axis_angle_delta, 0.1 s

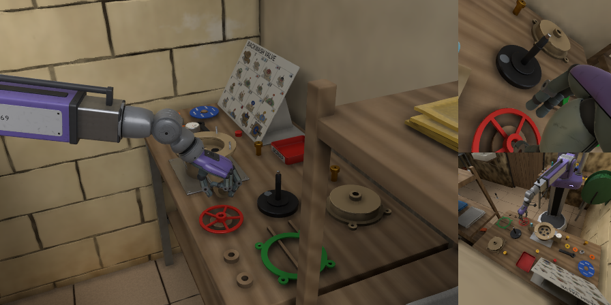R 622 -307 89, 0 1 -100, 86 -51 0, 39, tips 15 21 122, 24 74 123, 6 75 123, -8 31 78, -18 33 70. Base. Camera 170 -1062 694, 47 73 -49, 83 -56 -4

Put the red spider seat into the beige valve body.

position: -0.9 -1.4 -0.8; rotation: -0.79 0.33 0.51 0.5; gripper: 3.9; thumb: 0.0 -0.1 0.0; index: 0.0 0.0 0.0; middle: 0.0 0.0 0.0; ring: 0.0 0.0 -0.1; little: 0.0 0.0 0.1
base: 0.0 0.0 0.0
